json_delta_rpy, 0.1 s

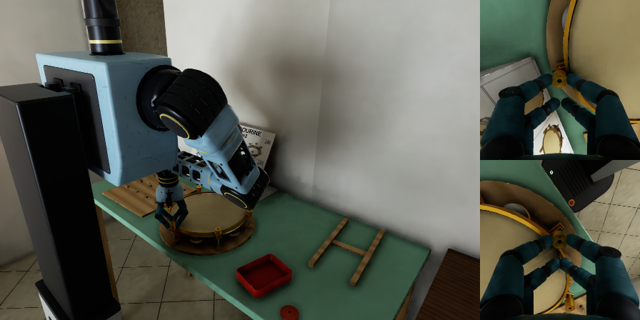R 230 92 80, 0 0 -100, -80 60 0, 14, tips 18 -15 131, 19 15 131, -19 5 127, -19 -6 128. L 522 98 81, 0 0 -100, -96 29 0, 15, tips 19 15 131, 19 -16 132, -19 -7 129, -19 10 129. Base. Camera -268 -658 651, 68 62 -38, 67 -74 0

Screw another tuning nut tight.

{"right": {"position": {"x": -0.4, "y": 0.5, "z": -0.4}, "rotation": {"roll": 0.0, "pitch": 0.0, "yaw": 1.5}, "grip": 0.00, "thumb": {"thumb_x": 0.0, "thumb_y": -5.5, "thumb_z": 1.5}, "index": {"index_x": 0.0, "index_y": 8.0, "index_z": 3.0}, "middle": {"middle_x": 0.0, "middle_y": 4.0, "middle_z": 1.5}, "ring": {"ring_x": 0.0, "ring_y": -4.0, "ring_z": 1.5}}, "left": {"position": {"x": -0.4, "y": 0.1, "z": 0.3}, "rotation": {"roll": 0.0, "pitch": 0.0, "yaw": 1.5}, "grip": 0.01, "thumb": {"thumb_x": 0.0, "thumb_y": 2.1, "thumb_z": 0.6}, "index": {"index_x": 0.0, "index_y": -4.1, "index_z": 1.0}}}
